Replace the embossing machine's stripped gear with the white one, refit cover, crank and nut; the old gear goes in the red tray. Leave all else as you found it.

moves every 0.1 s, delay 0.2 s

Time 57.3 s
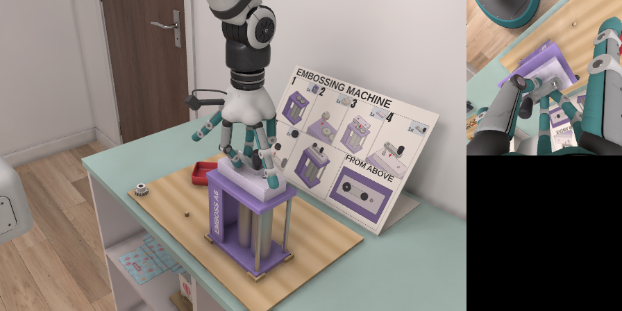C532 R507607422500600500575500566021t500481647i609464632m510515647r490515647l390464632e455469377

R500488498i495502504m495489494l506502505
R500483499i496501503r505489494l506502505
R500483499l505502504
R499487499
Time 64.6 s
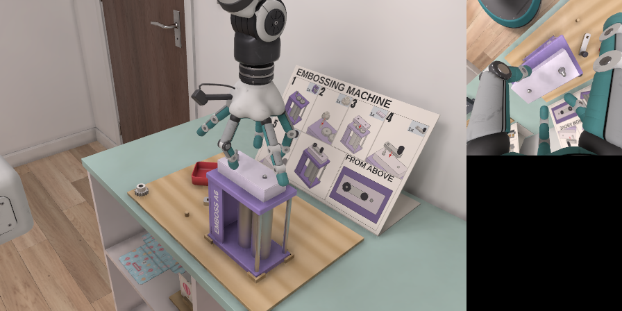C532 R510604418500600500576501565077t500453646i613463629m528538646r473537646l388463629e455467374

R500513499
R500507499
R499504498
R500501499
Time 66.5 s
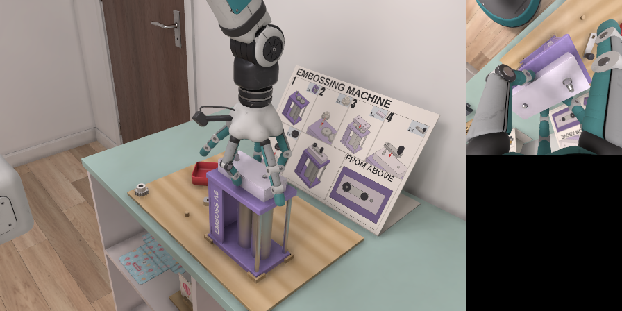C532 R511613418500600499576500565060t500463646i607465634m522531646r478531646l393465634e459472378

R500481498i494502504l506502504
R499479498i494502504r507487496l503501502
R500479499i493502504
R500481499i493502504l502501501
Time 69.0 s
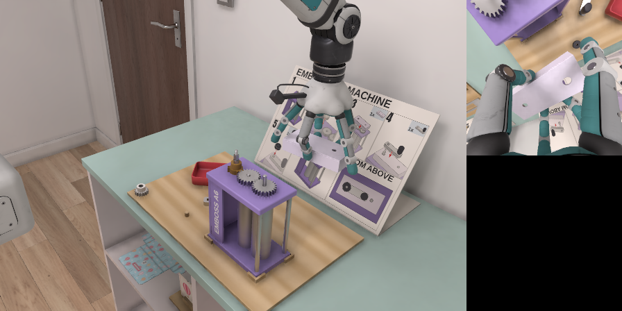C532 R546611436500600499567501574059t500462646i590471645m522530646r478530646l406469643e475496385

R503551498500495499500
R499549496501495499500
R497546494501496499500
R495538494
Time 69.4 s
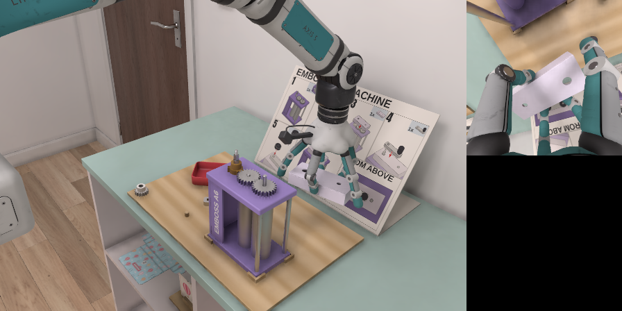C532 R551633436500600499561501579059t500462646i589471645m522530646r478530646l406469643e480515388

R495530495500498499500
R496522496
R496517497
R498512498
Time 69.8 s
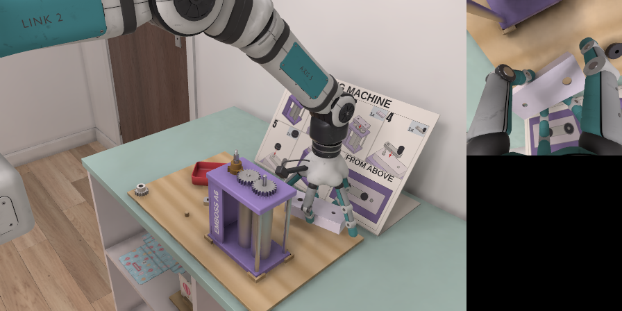C532 R549650434501600499558500582059t500462646i589471645m522530646r478530646l406469643e482525388

R498511498
R499508498
R499504499
hold
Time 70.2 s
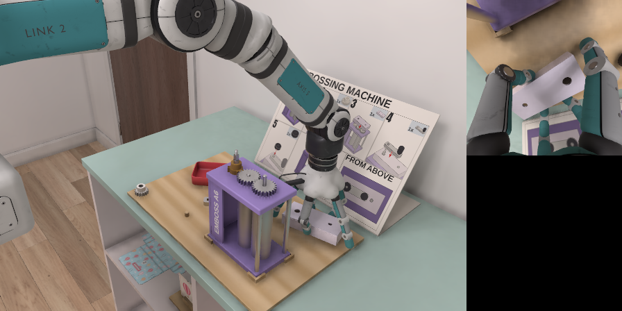C532 R548657434501600499557500582059t500462646i589471645m522530646r478530646l406469643e482530389

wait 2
Rm495486495r505486495
R500500499t500513496m496489497r504490497
R500500499500499500500t500505499m499496499r501496499
Rt500499500m500501500r500501500
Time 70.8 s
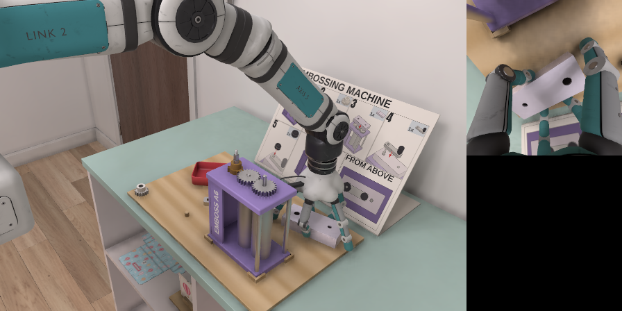C532 R548658434501600499557500582059t500462646i589471645m522530646r478530646l406469643e482531389

hold
Rm501501500r499501500
Rt500500499
R499499499t500498500m502502500r498502500
Rt500493500i508497496m505506500r495506500l494498496
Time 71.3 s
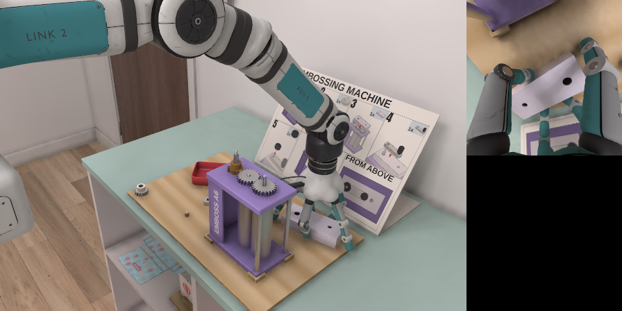C532 R548658434501600499557500582063t500460647i589471645m523532647r477532646l406469643e482532389

R499498499t500492500i513496492m506506500r495506500l490497493
R500495499t500495500i513496492m504504500l487496490
R500491499t500499500i513496491m501502500r499502500l488496490
R499486499i510497493l491497492
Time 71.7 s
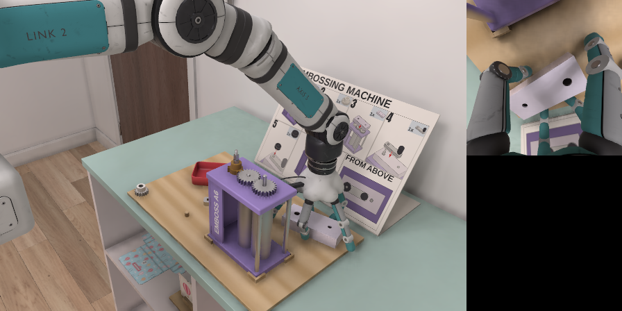C532 R548658434501600499557500582077t500453646i597468641m527537647r473537646l399467639e482532389

R499483499l494498495
R500485499i506498496
R499490499i505498496
R499494499
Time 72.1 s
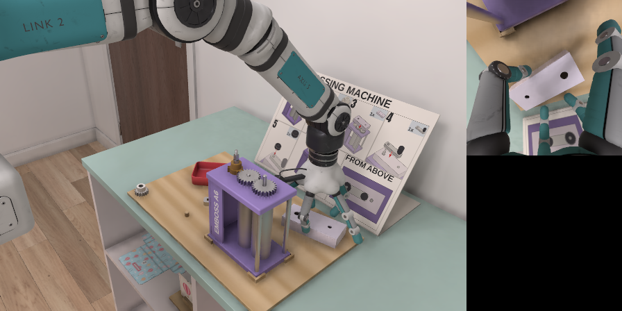C532 R548652434501600499557500582078t500453646i608465633m527538647r473538646l389464630e482527388

Rl499500500
hold
R500499499
R500498499t500501500m499498500r500499500
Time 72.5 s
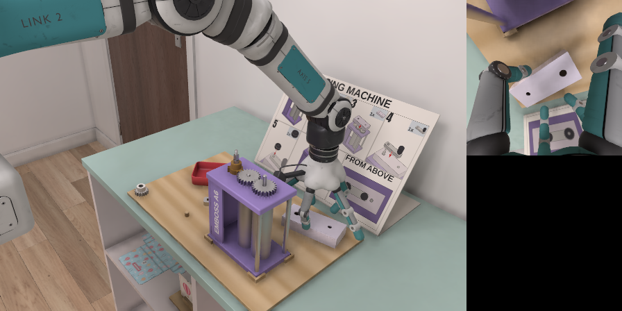C532 R548650434501600499557500582078t500453646i613463629m527538647r473538646l387463629e482524388

R500493500t500505500m497495500r503496500
R501487501t500508500m495493500r505493500
R502478502t500510500m494491500r506491500
R502469503t500511500m493491500r507491500
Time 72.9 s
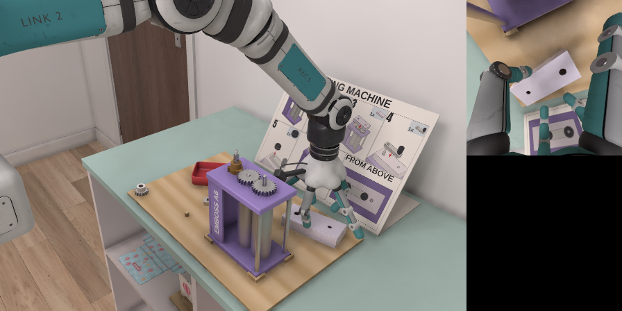C532 R548649434501600499557500582073t500456646i613463629m526536647r474536646l389464631e482524388

R501459504500499500500t500511500m493490500r507491500
R497452503t500511500m493491500r507491500
R491448501500498501500t500503499m498497499r501498499
R485447500t500508497i498501502m495494497r504494498l501500501
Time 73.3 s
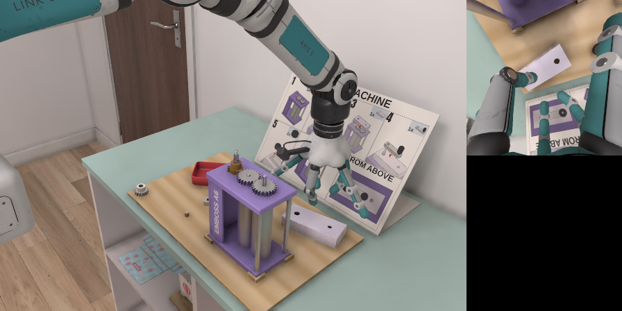C532 R549635436501600499556500583047t500469647i613463629m518525647r481526647l389464631e480516388

R477450497500498501500t500502500i500501500m499498500r501498500l499499498
R470454495500498500500t500500501i500500499m500499500r500500501
R463460492500498500500t500504498i499500501m497496498r503496498l500500499
R457466490500498501500t500500501i501499499m500500501r501499501l497499497
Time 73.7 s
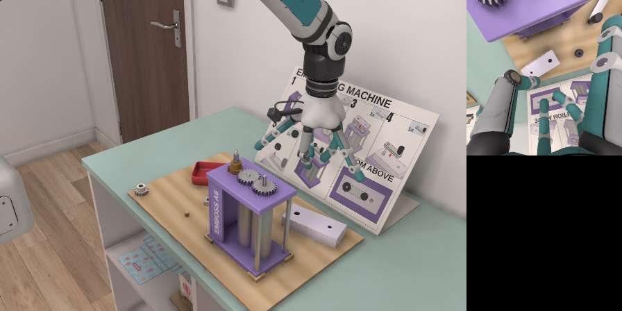C532 R542614435501600500554500584034t500476645i612464630m514520646r485521646l390464632e474496386

R453473488500498501500t500503499i500500501m498498499r502497499l496499497
R451479486500498501500t500507498i497501503m496495498r504495498l498500499
R452487486t500499500i500500499m500501500r499500500l496499496
R456493487500499501500t500497502m502502502
